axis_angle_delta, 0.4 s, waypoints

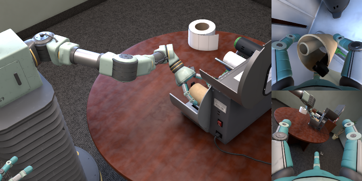R 537 -108 346, -10 99 -7, 99 10 -1, 142, tips 0 -82 147, 71 41 147, -71 41 147. L 513 644 130, 82 5 -57, 28 83 48, 99, tips 0 58 147, 50 -28 146, -50 -28 147. Camera 1217 -121 1185, -61 39 -69, 61 78 -10

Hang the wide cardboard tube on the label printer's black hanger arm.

right position: 0.0 0.0 0.0; rotation: 0.41 -0.88 -0.23 0.1
left position: -2.2 -0.1 0.4; gripper: 11.1; thumb: 0.0 0.6 0.0; index: 0.5 -0.3 0.0; middle: -0.6 -0.4 0.0
